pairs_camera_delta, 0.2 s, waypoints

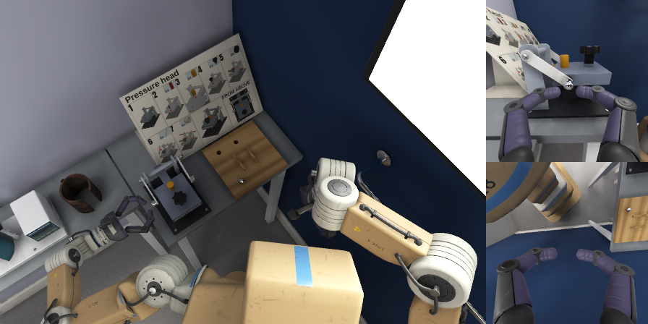R 171 134 981, -1 45 89, -45 -80 40, 28, tips 0 -23 130, 0 22 131. L -284 131 1231, 82 -53 24, 58 74 -34, 22, tips 0 21 130, 0 -17 131. Base. Camera 2080, 0 -41 -91

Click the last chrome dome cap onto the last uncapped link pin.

R: position x=+0 y=+0 z=+0 rotation rx=+0.0 ry=-0.1 rz=+0.0 grip=+1 thumb thumb_x=+0 thumb_y=+0 thumb_z=+0 index index_x=+0 index_y=+0 index_z=+0 | L: position x=-17 y=-17 z=-28 rotation rx=-1.1 ry=+1.2 rz=+0.0 grip=+6 thumb thumb_x=+0 thumb_y=+2 thumb_z=+0 index index_x=+0 index_y=-5 index_z=+0
